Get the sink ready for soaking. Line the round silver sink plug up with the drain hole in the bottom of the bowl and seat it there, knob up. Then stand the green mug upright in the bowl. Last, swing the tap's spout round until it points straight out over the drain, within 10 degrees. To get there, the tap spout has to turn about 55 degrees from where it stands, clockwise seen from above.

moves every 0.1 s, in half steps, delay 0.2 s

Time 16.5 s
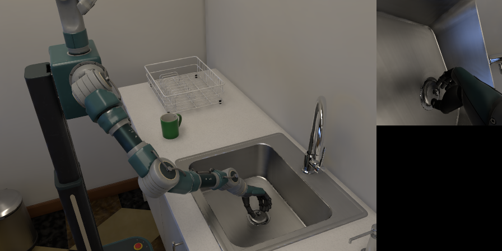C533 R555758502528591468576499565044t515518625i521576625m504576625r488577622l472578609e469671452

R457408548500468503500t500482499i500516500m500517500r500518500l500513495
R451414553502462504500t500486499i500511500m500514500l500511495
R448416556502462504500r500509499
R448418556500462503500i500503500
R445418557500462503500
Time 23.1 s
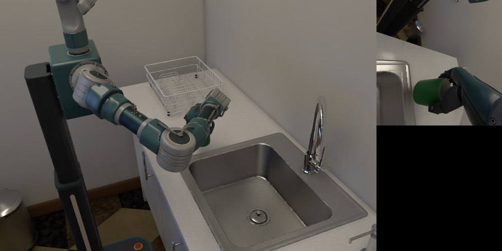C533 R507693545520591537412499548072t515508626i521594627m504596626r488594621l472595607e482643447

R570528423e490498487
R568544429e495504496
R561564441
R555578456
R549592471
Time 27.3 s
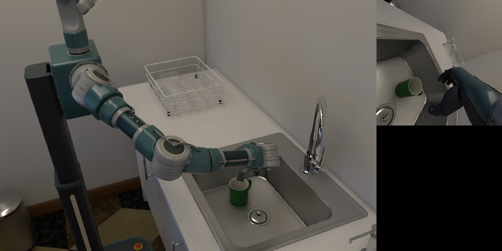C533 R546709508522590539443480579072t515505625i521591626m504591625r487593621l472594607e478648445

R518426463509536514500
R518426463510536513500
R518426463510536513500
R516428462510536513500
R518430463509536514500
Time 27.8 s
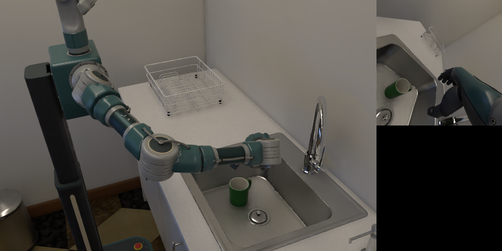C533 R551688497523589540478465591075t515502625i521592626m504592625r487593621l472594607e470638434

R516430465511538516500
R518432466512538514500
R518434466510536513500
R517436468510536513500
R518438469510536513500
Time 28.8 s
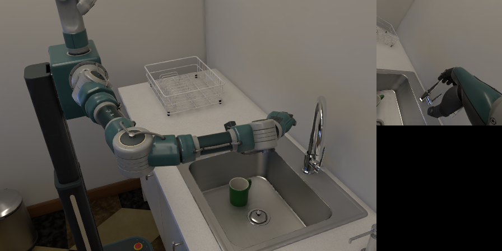C533 R562656479526588540546452575075t515502625i521592626m504592625r487593621l472594607e459626425

R520454477510536513500
R518456479509536514500
R519458482509538514500
R522462484509538514500
R522468487509536514500
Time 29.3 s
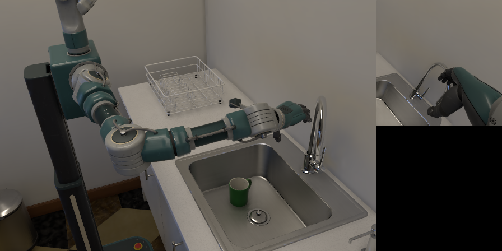C533 R567644472528588539573455551075t515502625i521592626m504592625r487593621l472594607e457623424

R523474492509536514500
R524478495509536514500
R523482500508536516500e520496510
R523486500508538516500
R525490504508538516500
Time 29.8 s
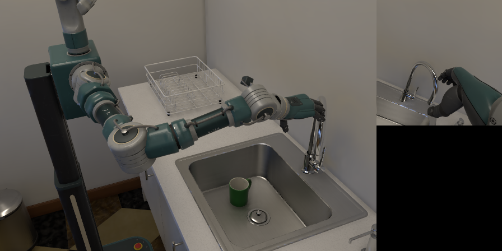C533 R574637469528589537590462521075t515502625i521592626m504592625r487593621l472594607e461623426

R525494504509536514500
R526496505509536514500
R525498506508536516500
R526500509508536516500
R526500509508536516500
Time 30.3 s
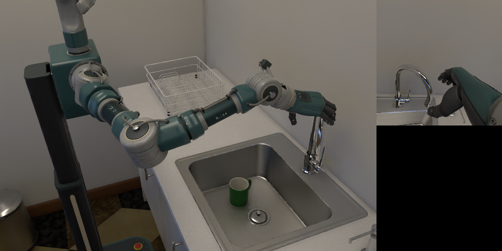C533 R581635469528589535596474491075t515502625i521592626m504592625r487593621l472594607e467623429

R524502511508534513500
R518502509504526511500e530494527
R512502507504518508500
R503500502502510504500
hold
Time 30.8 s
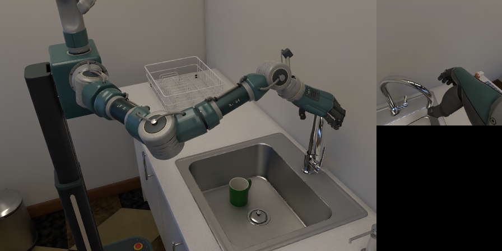C533 R588636470526590534591488461075t515502625i521592626m504592625r487593621l472594607e477623437

R496498502
hold
R496502505t500500499i500498500m500497500r500497500l500498501
R502518511t500506500i500493500m500492500r500491500l500492502
R506536519t500511500i500489500m500488500r500488500l500489502
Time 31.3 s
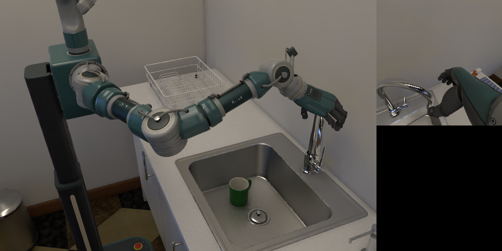C533 R589636470526591533590490457075t515502625i521592626m504592625r487593621l472594607e478623438

R509550524t500512500i500489500m500489500r500488500
R510550523t500510500i500489500m500494500r500495500l500495500
R507544518t500508500i500495500m500495500r500495500l500497500
R503530512t500503500i500496500m500495500r500496500l500497500
R501516508t500503500r500496500l500497500
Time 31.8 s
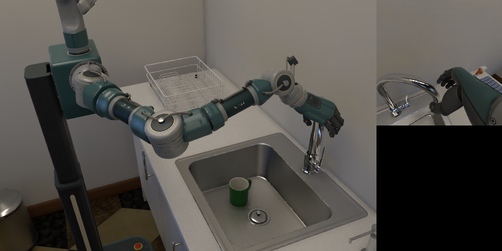C533 R592646475526591533590490457050t515514625i521578626m504579625r488579622l472582610e480626440

Rt500503499i500496499m500499499l500497500
Rt500501500i500499500m499500500l500500499
Rt500502500i500497500m500497500r500497500l500499500
Rt500504500i500496500m500496500r500495500l500496500
Ri500495500m500495500r500495500l500495500
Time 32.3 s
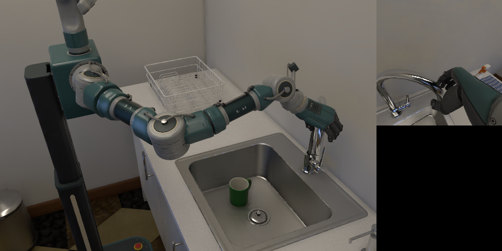C533 R593650476526591533590490457039t515520624i521573625m504574625r488574622l472578609e480627441

Rt500504500i500495500m500495500r500495500l500496500
Rt500504500i500495500m500496500r500495500l500495500
Ri500495500m500495500r500495500l500495500
Rt499504500i500495500m500495500r500495500l500495500
Rt499504500i500495500m500495500r500495500l500495500
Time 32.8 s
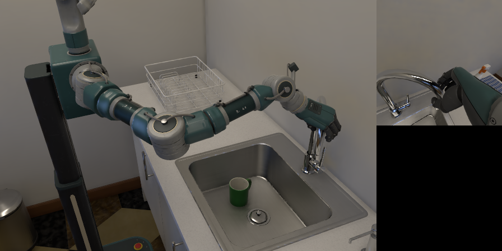C533 R593650476526591533590490457025t516526624i521565625m504566625r488566622l472570609e480627441

Rt500504500i500495500m501500500r500495500l500495500
Rt500504500i500495500m500501500r500495500l500494500
Rt500499500i500494500r500495500l500494500
Rt500503499i500498499m500498500l500494500
Rt501508498i499496498m500497499
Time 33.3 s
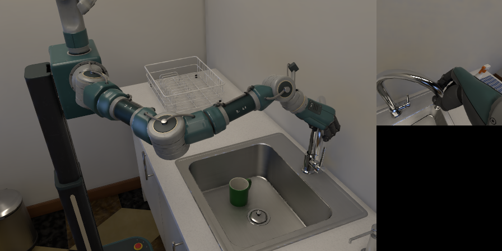C533 R593650476526591533590490457018t515529625i521559626m504565625r488558622l472562609e480627441

Rt501514496i499495497m500496498
Rm500497499r500498499
Rt501510497
Ri500496499
Rt501511497i500495499m500496499
R494496501t501512497
Rt501514496i500494498
R492496501t501513497
R474496508500508503500t500513496
R452496517505518506500
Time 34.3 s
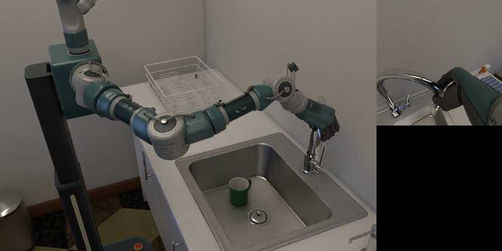C533 R593650476526591533590490457014t515531624i521558625m504563625r487557622l472558609e480627440

R434496528507524510500t500509498i499496499m500497499
R428496536507526510500
R429496545507528510500
R434498548509528512500t499511497i500495498e503496502
R439498555509528512500t498512496i500494498m500496499e513496512
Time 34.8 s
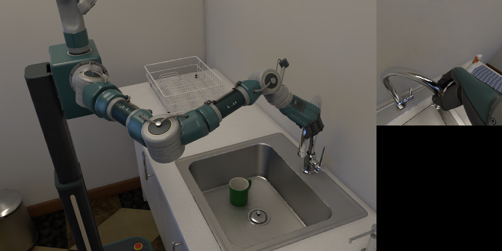C533 R580650482527591533581497442015t516531625i521558626m504563625r487557621l472558609e476627437

R443496560508526513500t498511496i500495498m500497499e522498521
R449496562508526513500t498509497i500497499e527500528
R457496560509524512500t497509497e530498533
R465496551507520508500
R474496538505514506500
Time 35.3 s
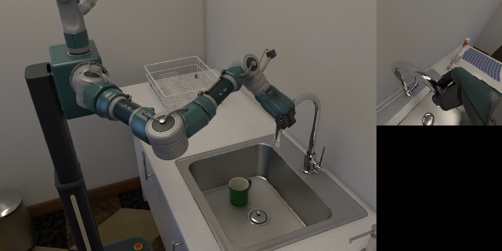C533 R567650496526591532564509424014t516531624i521557625m504562625r487557622l472558609e481626442

R484496521
Rt497511496i499495498
R493496500500500500500t497512496i499494498m501496498r501497499
Rt497513496m501495498
Rt496513496
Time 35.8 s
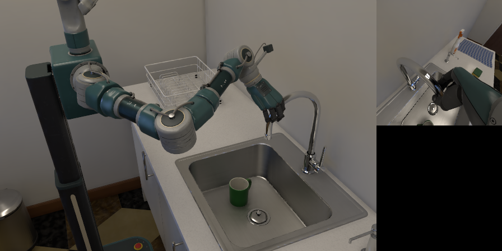C533 R563650503526591533557513419014t516531624i521558625m504563625r487557622l472558609e484626445

Rt497510497i500495498m500497499
Rt499503499i500498499m500499499r500499500
Rt500499500i500501500m500501500r500501500l500501500
Rt500498500i500501500m500501500l500502500
Rt500498500i500501500m500501500r500502500l500503500
Rt500498500i500501500m500502500r500503500l500503500
R498500499t499495500i499506500m500505500r500508500l500507500
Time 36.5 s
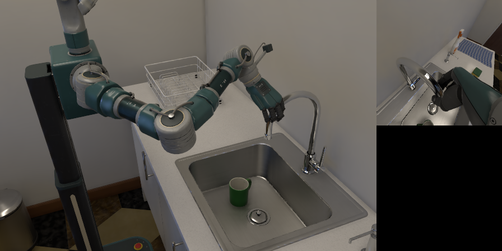C533 R563650503526591533556513419019t517529624i522561626m504565625r487559622l472560609e484626445

Rt499490500i499514499m500509500r500512500l499514500
Rt499492500i500512499m500506500r500512500l499513500
Rt499496500i500506500l501509500
hold
hold
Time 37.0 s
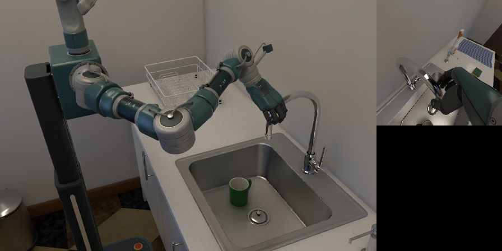C533 R563650502526591533557513419039t515520624i521574625m504573625r487573622l471575609e484626445

R496494502t500498500i500502500m500502500r500502500l500502500
R489470492t500493500i500507500m500508500r500508500l500507500
R482444481t500487500i500513500m500513500r500513500l500513500
R475422474t500487500i500513500m500513500r500513500
R473416472t500491500l501505499
R478428476m500504500l500503499
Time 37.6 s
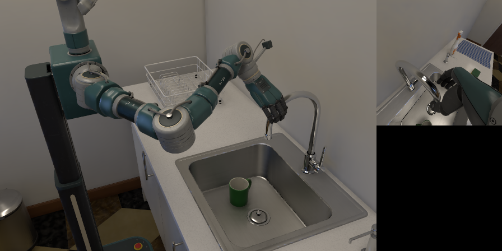C533 R561643500526591533557513419058t515511625i521583626m504583625r487584622l472587610e483623443

R484450485
R490474493
hold
hold
hold
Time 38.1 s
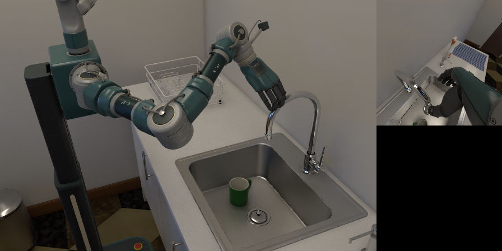C533 R557630495526591533557513419070t515504625i521589626m504589625r487589622l472592608e482620442

R496498502
hold
hold
hold
hold
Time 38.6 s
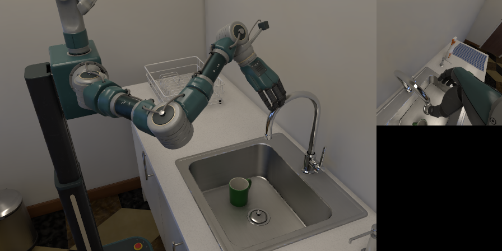C533 R557630495526591533557513419070t515504625i521589626m504589625r487589622l472592608e482620442

hold
hold
hold
hold
hold
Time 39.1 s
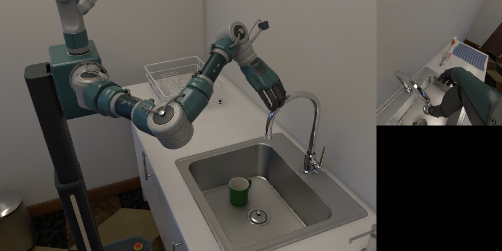C533 R557630495526591533557513419070t515504625i521589626m504589625r487589622l472592608e482620442

done
